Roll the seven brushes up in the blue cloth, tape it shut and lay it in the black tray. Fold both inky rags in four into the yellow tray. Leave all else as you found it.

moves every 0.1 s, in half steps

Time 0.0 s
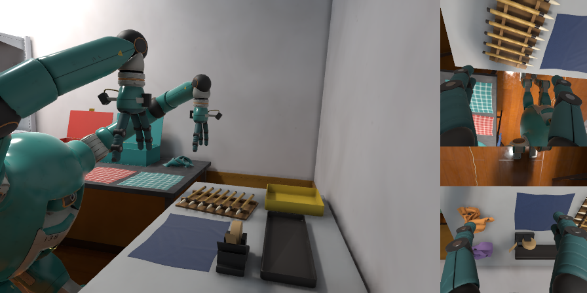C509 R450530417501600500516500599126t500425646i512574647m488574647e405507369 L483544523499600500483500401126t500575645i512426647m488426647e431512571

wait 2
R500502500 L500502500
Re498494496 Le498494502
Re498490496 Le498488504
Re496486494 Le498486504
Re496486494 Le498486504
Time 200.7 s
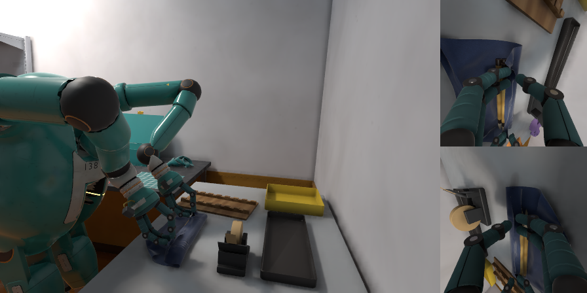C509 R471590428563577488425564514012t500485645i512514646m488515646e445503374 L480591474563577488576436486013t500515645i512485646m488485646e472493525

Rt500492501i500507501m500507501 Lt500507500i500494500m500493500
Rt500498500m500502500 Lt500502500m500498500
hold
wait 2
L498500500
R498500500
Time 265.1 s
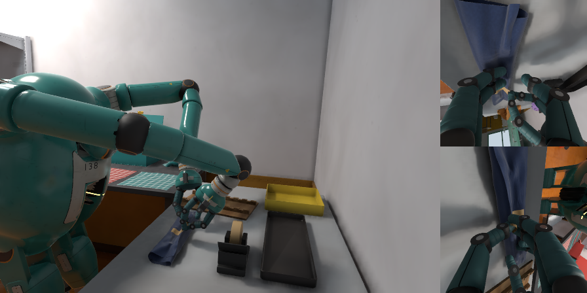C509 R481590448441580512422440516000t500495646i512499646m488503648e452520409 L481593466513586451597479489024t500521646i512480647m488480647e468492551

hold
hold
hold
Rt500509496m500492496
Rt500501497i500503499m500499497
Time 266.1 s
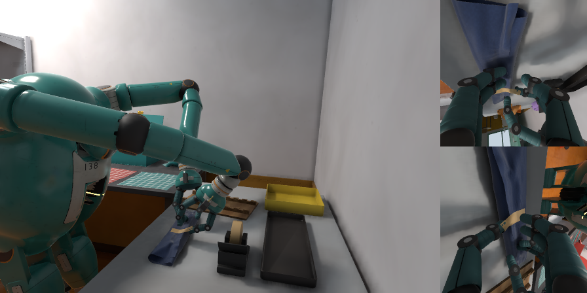C509 R481591448441580512422440516025t500478645i512521646m488519646e452520409 L481593466513586451597479489024t500521646i512480647m488480647e468492551

Ri500501500m500501500
Rt500502500
R502500500i500498500
R502498500
R502498500
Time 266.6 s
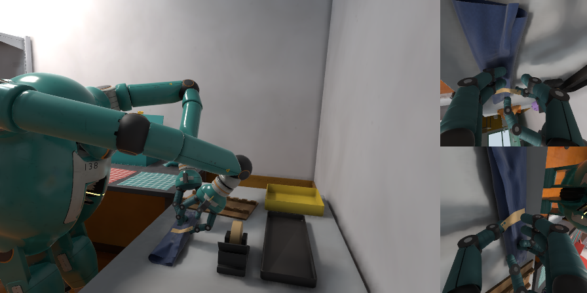C509 R482590447441580512422440516023t500480645i512519646m488519646e452520410 L481593466513586451597479489024t500521646i512480647m488480647e468492551

hold
R502500500
R502498500
hold
R502498500
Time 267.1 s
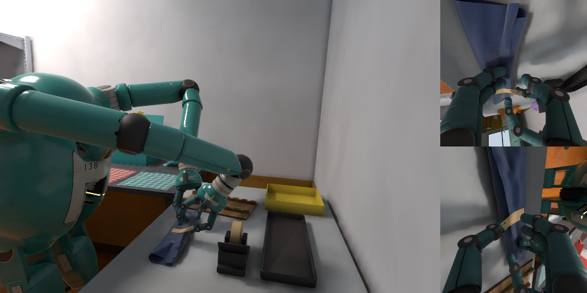C509 R482590447441580512422440516023t500480645i512519647m488519646e452520410 L481593466513586451597479489024t500521646i512480647m488480647e468492551

hold
hold
hold
hold
hold
hold
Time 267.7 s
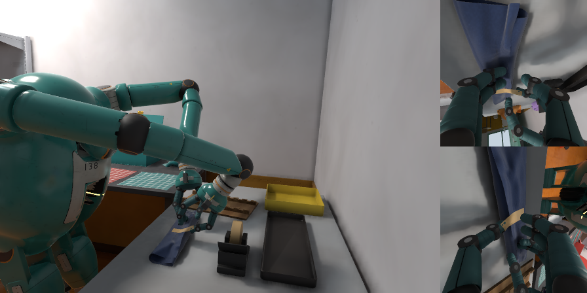C509 R482590447441580512422440516023t500480645i512519647m488519646e452520410 L481593466513586451597479489024t500521646i512480647m488480647e468492551

hold
hold
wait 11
R502500500500500494500t500495500i500505500m500505500
R502502500497500488500
R502504498495500482500t500496500i500504500e502468464
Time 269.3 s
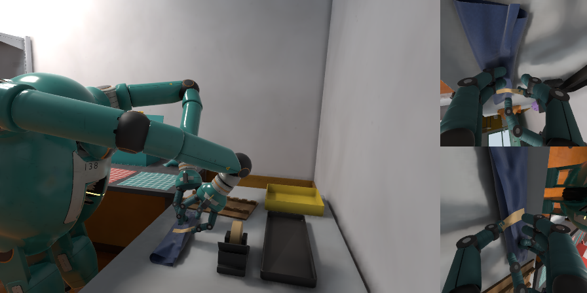C509 R483590447444582511419443517029t500477645i512522647m488522646e453518407 L481593466513586451597479489024t500521646i512480647m488480647e468492551

R502506498495500476500t500498500
R502504500495500472500
R504506500495500472500
R504506500495500472500
R502506500495500474500e497464474
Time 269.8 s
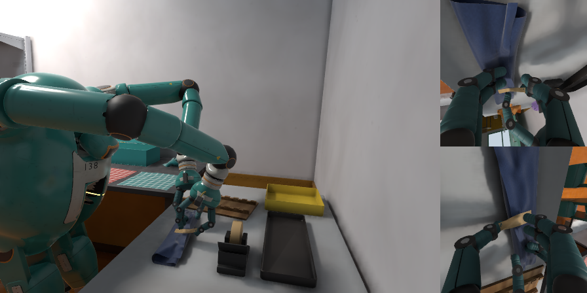C509 R484592447466594507408465519032t500475645i512524647m488524646e452509397 L481593466513586451597479489024t500521646i512480647m488480647e468492551

R500504498497500480500
R502502500499500486500
R502500500
hold
hold
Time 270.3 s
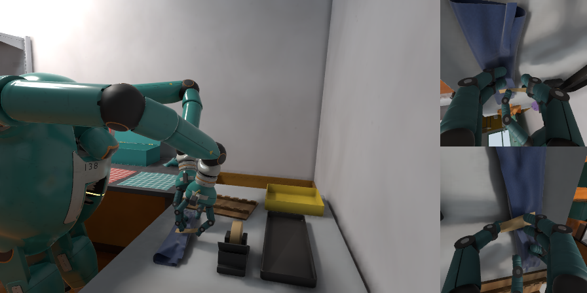C509 R484593447477597505405476519032t500475645i512524647m488524646e452505394 L481593466513586451597479489024t500521646i512480647m488480647e468492551

hold
hold
hold
hold
R500502500
R500504500498500500500
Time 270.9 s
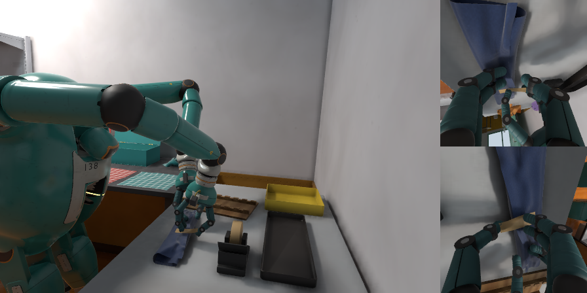C509 R484593447476597505405476519032t500475645i512524647m488524646e452505394 L481593466513586451597479489024t500521646i512480647m488480647e468492551

R502504500
R502504500
R502504500
hold
R500502500
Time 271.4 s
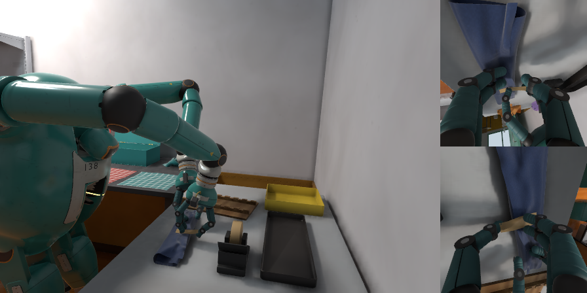C509 R485594447476597504405476519032t500475645i512524647m488524646e452506395 L481593466513586451597479489024t500521646i512480647m488480647e468492551

hold
hold
Rt500499501
Rt500494500i500505500m500504500
R502500500t500487500i500510500m500510500 Li500500499
R504500498t500486500
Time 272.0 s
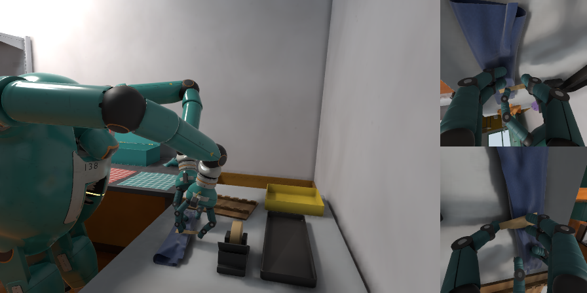C509 R485594447476597504405476519046t500467646i512530647m488530646e452506395 L481593466513586451597479489024t500521646i512480646m488480647e468492551

R504502498t500491500
R506502500t500499500 Li500500501
R506502500t500503500
R506502500
R504502500
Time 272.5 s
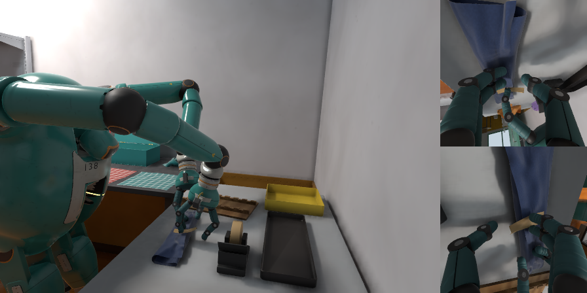C509 R487594447476597505405476519053t500464646i512534647m488534646e452507395 L481593466513586451597479489024t500521646i512480647m488480647e468492551

R504502500
hold
hold
hold
R498494500500500498500t500492500i500509500m500508500
R496490500500498494500t500489500i500511500m500511500
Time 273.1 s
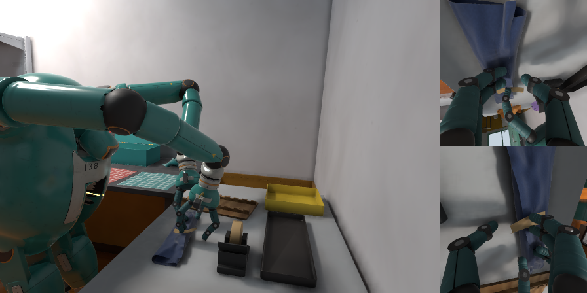C509 R487594447477597504405476519055t500463646i512535647m488535646e452507395 L481593466513586451597479489024t500521646i512480647m488480647e468492551

R494484502500496492500
R490480502498494490500
R488476503497494488500
R484480505497496488500e496464490
R480486503498498490500e496468492
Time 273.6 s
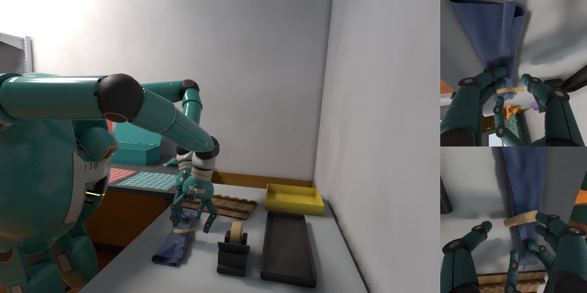C509 R484589447486599502402486515073t500454646i512544647m488545646e451499392 L481593466513586451597479489024t500521646i512480647m488480647e468492551

R476494505500498492500e496474492
R476496505500500494500
R474496503500500494500
R474498503500500494500
R474500505500500494500
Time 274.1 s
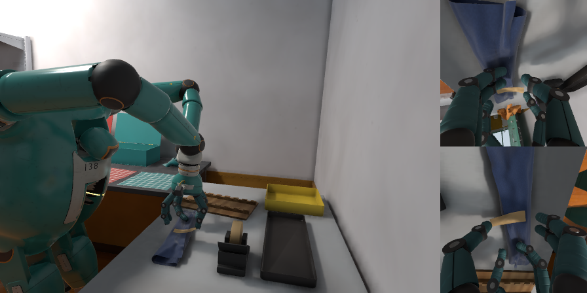C509 R478588448493600501401493515074t500454646i512544647m488545646e450493390 L481593466513586451597479489024t500521646i512480647m488480647e468492551

R476502505498500494500
R480506503498500494500
R482510503500500494500
R484510503500500494500
R488512501
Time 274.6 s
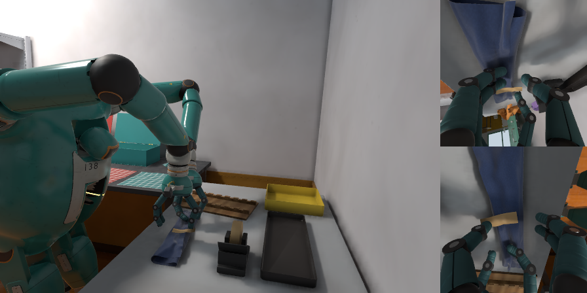C509 R472590449499600500401499515074t500453646i512544647m488545646e450491390 L481593466513586451597479489024t500521646i512480647m488480647e468492551

R494514500500500498500
R500514500500500498500
R502512500
R502512500
R504512500e502504508
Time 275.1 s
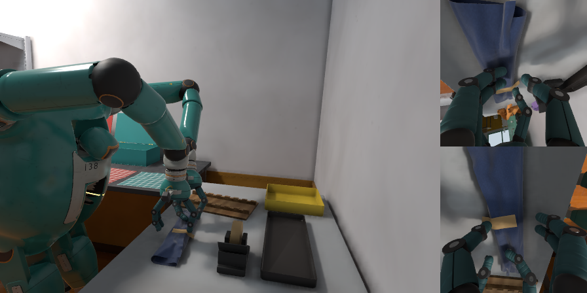C509 R472593449500600500401500515074t500453646i512544647m488545646e450493391 L481593466513586451597479489024t500521646i512480647m488480647e468492551

R506510500
R508508500
R506510498
R506508498
R506508500
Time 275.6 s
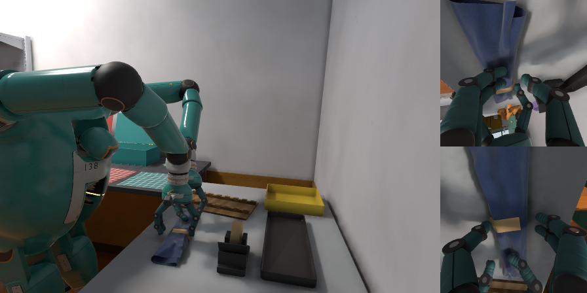C509 R473596449500600500401500515074t500453646i512544647m488545646e451495392 L481593466513586451597479489024t500521646i512480647m488480647e468492551

R506508500
R504508500
R504506498
R504506498
hold
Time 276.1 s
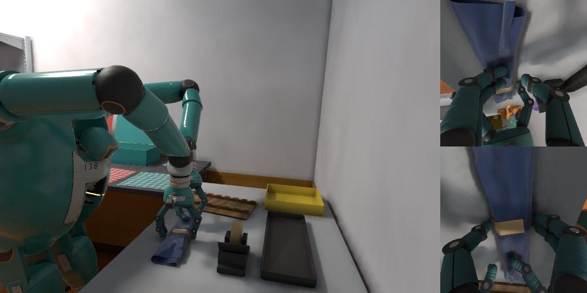C509 R475598449500600500401500515074t500453646i512544647m488545646e451496392 L481593466513586451597479489024t500521646i512480647m488480647e468492551

hold
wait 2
R502502500
hold
R500502502
R500502502
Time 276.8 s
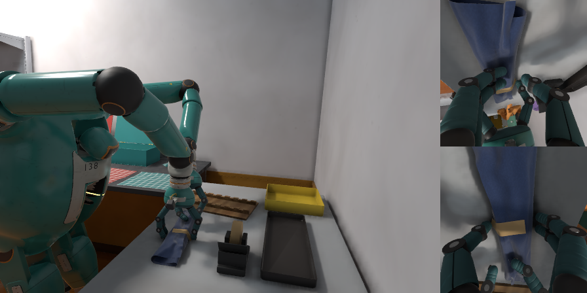C509 R475598449500600500401500515074t500453646i512544647m488545646e451497392 L481593466513586451597479489024t500521646i512480647m488480647e468492551

hold
hold
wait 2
Rt500504500i500496500m500495500
Rt500512500i500488500m500488500
Ri500488500m500488500
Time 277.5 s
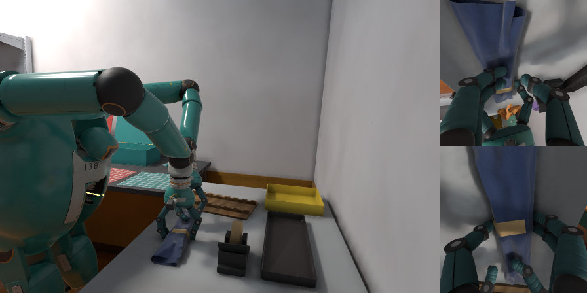C509 R475598449500600500401500515061t500460646i512538647m488538646e451497392 L481593466513586451597479489024t500521646i512480647m488480647e468492551

Rt500511500i500490500m500494500
Rt500504499i500497500
Rt500508498i500494499m500493499
Rt500512497i500491498m500490498
Rm500490499 Li500499500
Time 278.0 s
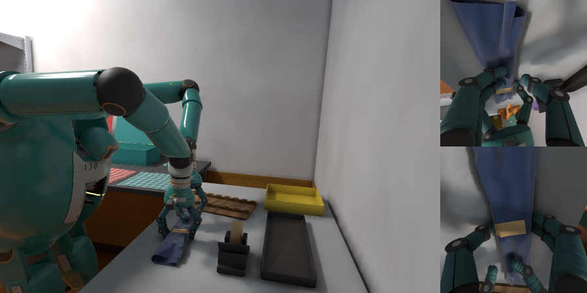C509 R475598449500600500401500515059t500461645i512537647m488537646e451497392 L481593466513586451597479489024t500521646i512481647m488480647e468492551

Rm500490499
Ri500491499
Rt500512499
hold
hold
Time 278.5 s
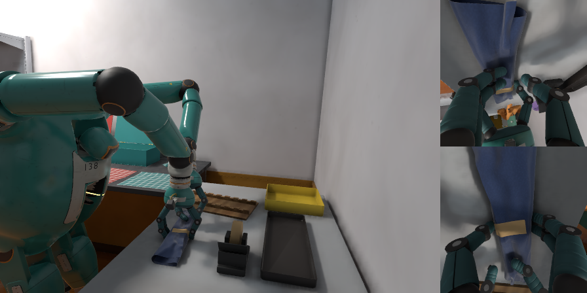C509 R475598449500600500401500515059t500461645i512537647m488537646e451497392 L481593466513586451597479489024t500521646i512480647m488480647e468492551

Li500499500
hold
Rt500512498
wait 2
L500496500t500507500i500490500m500492500
L500492502t500516500i500479499m500484500
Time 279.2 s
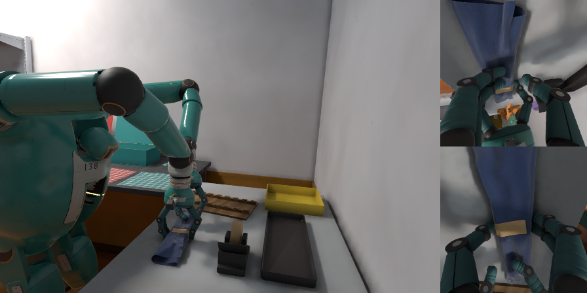C509 R475598449500600500401500515059t500461645i512537647m488538646e451497392 L481592466513586451597479489031t500525646i512476647m488477647e468491551

L500486504502500502500t500523500i500468498m500476500e498472490
L500482506506500502500t500522499i500475499m500477499e497458480
L496484510512500503500i500479499m500484499
L493492514518500507500i500486499e496450456
L493494514526498507500t500503500i500496500m500497500e496456450
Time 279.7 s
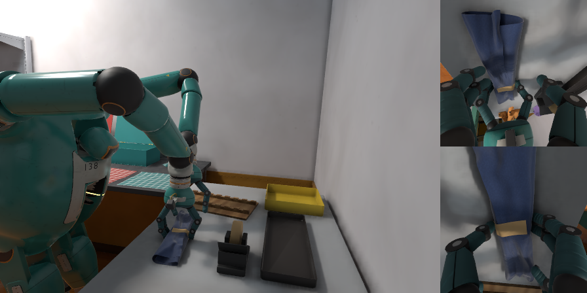C509 R475598449500600500401500515058t500462645i512537647m488537647e451497392 L480589470510591460598483488084t500549645i512445645m488452646e468481544

Rm500490499 L493496514530498507500i500504501e498472458
L491500514530498509500i500506501e503490468
R500500500 L491504514530498511500i500505501e505498468
R500496500 L492504510528498509500
R500494500 L494506506526500507500
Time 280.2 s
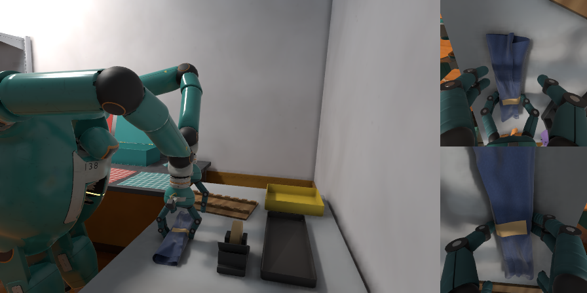C509 R475598449500600500401500515058t500461645i512537647m488537647e451497392 L478589474504599487599494486082t500550645i512450646m488451646e468477535

R500494500 L494510506522500507500
R502494500 L494510506520498505500
R500494500t500512498i500490498m500490498 L496510504514498503500
R500494500t500510499i500491499m500491499 L500510502508500502500
R500492500t500508499i500492499m500492499 L500508502
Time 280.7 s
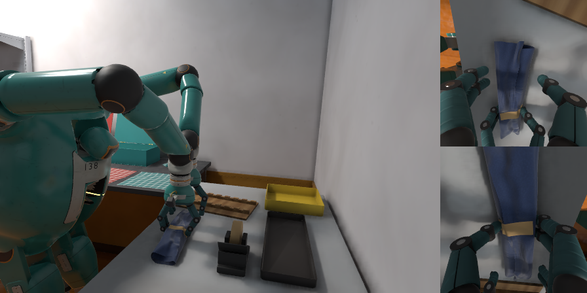C509 R475596449500600500401500515039t500472644i512528646m488528646e451496392 L477592475500600500599500486082t500550645i512451646m488451646e469479527

R500492500t500505500i500495500m500494500 L500508500
R500494500t500503500 L500506500
R500496500t500502500i500498500m500497500 L500504500
Rt500501500m500498500
Ri500499500m500499500
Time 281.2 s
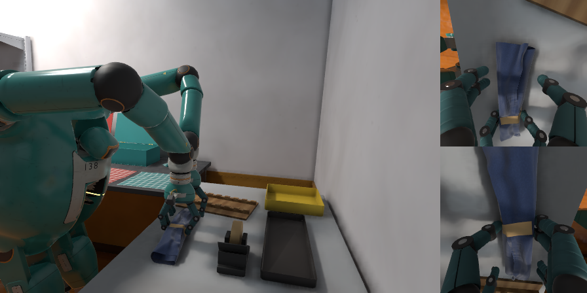C509 R475595449500600500401500515036t500473645i512525646m488525646e450495391 L477593475500600500599500486082t500550645i512451646m488451646e469480527

hold
Rt500500501
hold
hold
hold
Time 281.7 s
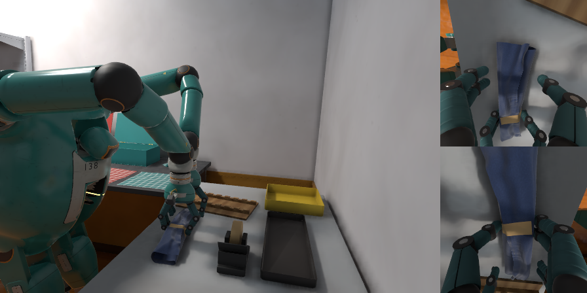C509 R475595449500600500401500515036t500472646i512525646m488525646e450495391 L477593475500600500599500486082t500550645i512451646m488451646e469480527

hold
hold
L500504500t500498500i500503500m500503500
L500506500
L500510500t500492500i500507500m500507500
L502512498t500499500i500502500m500502500
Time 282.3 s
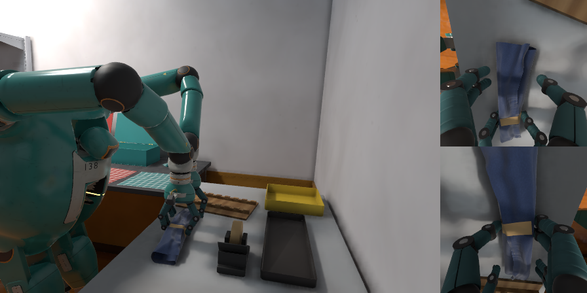C509 R475595449500600500401500515036t500472646i512525646m488525646e450495391 L477594475501600500599499486076t500547645i512454646m488454646e469481526

L502514498t500493500i500506500m500506500
L500514500t500502500i500498500m500498500
L500514500i500498500
L500514498
L502512498
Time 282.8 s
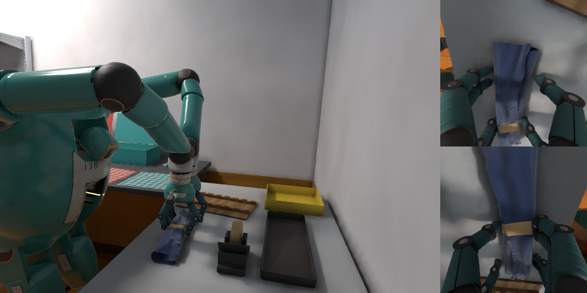C509 R475595449500600500401500515036t500472646i512525646m488525646e450495391 L477598475500600500599500486075t500546646i512455647m488455647e470484525

hold
L500502500
hold
hold
Rt500504499i500498500m500497500 Lt500492500i500509500m500509500
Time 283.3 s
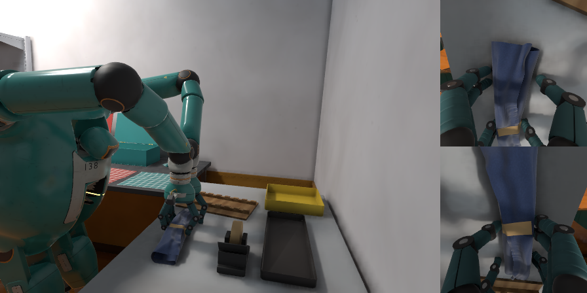C509 R475595449500600500401500515036t500472646i512525646m488525646e450495391 L477599475501600500599499486075t500547646i512454646m488454646e470484525

Rt500507498i500495499m500495499 Lt500488500i500512500m500512500
Rt500508498i500494499m500494499 Lt500488500i500512500m500512500
Rt500508498 Lt500488500i500512500m500512500
Rm500494499 Lt500488500i500512500m500512500
Lt500488500i500512500m500512500
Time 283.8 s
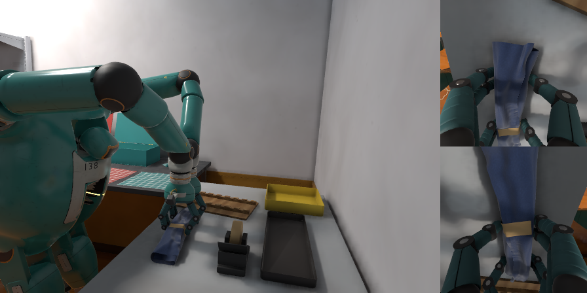C509 R475595449500600500401500515034t500473645i512524646m488525647e450495391 L477599475501600500599499486043t500531646i512471647m488471647e470484525

Lt500497500i500501500m500501500
Lt500495498i500504499m500504499
Rt500506498i500495499m500494498 Lt500491497i500507498m500506498
Rt500504499i500496500m500495499 Lm500507498
Rt500504499 Lt500494499i500505499m500505499
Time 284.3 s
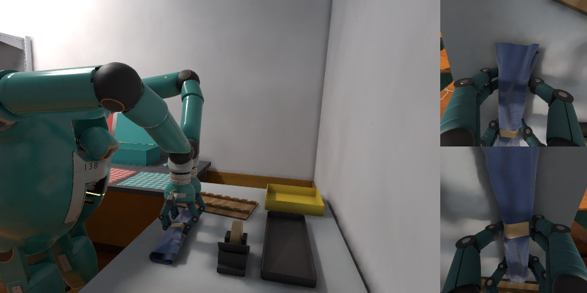C509 R475595449500600500401500515023t500479644i512519645m488520645e450495391 L477599475501600500599499486033t500525645i512476646m488475646e470484525

Ri500497500 L500502500
Rt500505499i500496499m500496499
hold
hold
Rt500504499
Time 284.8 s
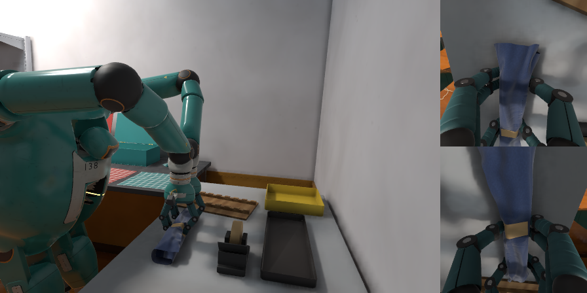C509 R475595449500600500401500515022t500480644i512518646m488519646e450495391 L477599475500600500599500486032t500525645i512476646m488476646e470484525

Rt500503500i500498500m500497500
Rt500502500m500498500
Rt500502500i500499500
hold
Rt500501500
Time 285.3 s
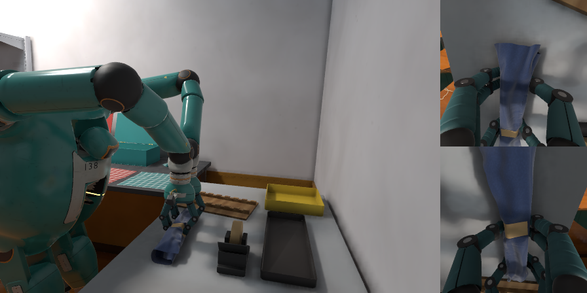C509 R475595449500600500401500515022t500479645i512518646m488519646e450495391 L477599475500600500599500486032t500525645i512476646m488476646e470484525

Rm500499500
hold
Rt500501500i500500501
hold
hold
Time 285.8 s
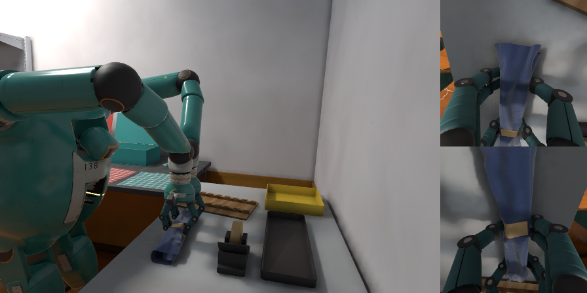C509 R475595449500600500401500515023t500479645i512519647m488519646e450495391 L477599475500600500599500486032t500525645i512476646m488476646e470484525

Ri500499500
hold
hold
hold
hold
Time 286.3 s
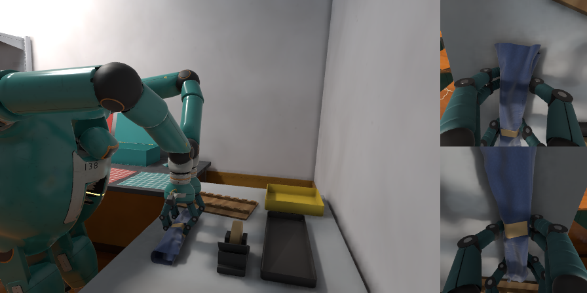C509 R475595449500600500401500515023t500479645i512519647m488519646e450495391 L477599475500600500599500486032t500525645i512476646m488476646e470484525

hold
hold
Rt500498500i500502499m500501500
Rt500491501i500509500m500509501
Rt500486500i500515500m500515500
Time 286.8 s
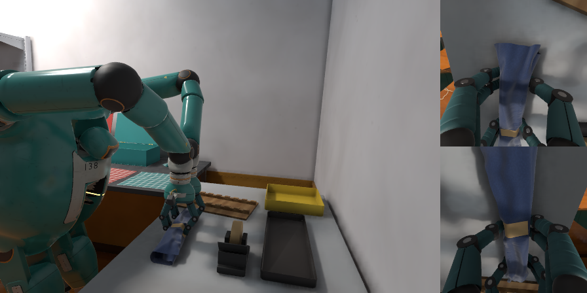C509 R475595449500600500401500515027t500477646i512521647m488521647e450495391 L477599475500600500599500486032t500525645i512476646m488476646e470484525

Rt500486500i500515500m500515500
hold
hold
hold
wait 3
R500502500
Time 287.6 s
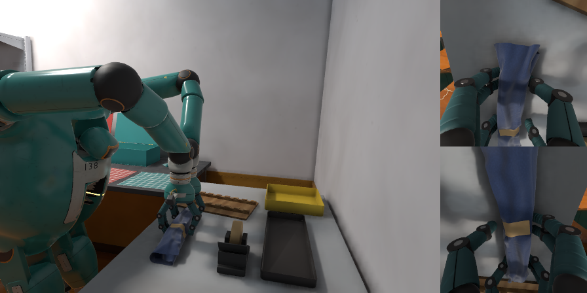C509 R475595449500600500401500515056t500463646i512536647m488536647e450495391 L477599475500600500599500486032t500525645i512476646m488476646e470484525

hold
R500504500
R500506500
R498510498
R500510498
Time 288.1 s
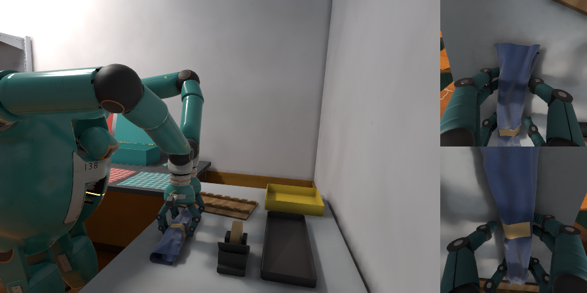C509 R475596449500600500401500515056t500463646i512536647m488536647e451496392 L477599475500600500599500486032t500525645i512476646m488476646e470484525

R500508500
R500506500
R500506500
R500506500
hold
